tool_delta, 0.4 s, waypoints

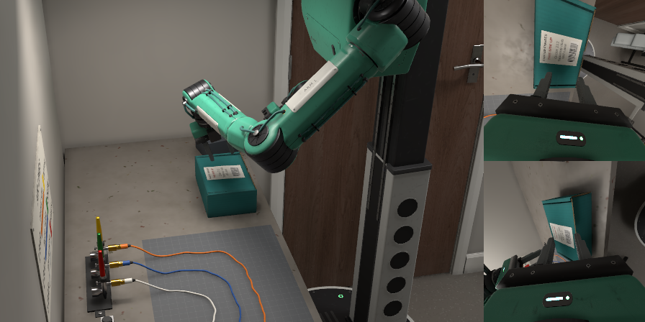R 52 996 1881, -73 66 -17, 65 75 14, 40. L -53 970 1762, 27 94 19, 93 -31 18, 50. Base. Camera 1966, 0 49 87, 100 -1 0

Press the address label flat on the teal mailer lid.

done
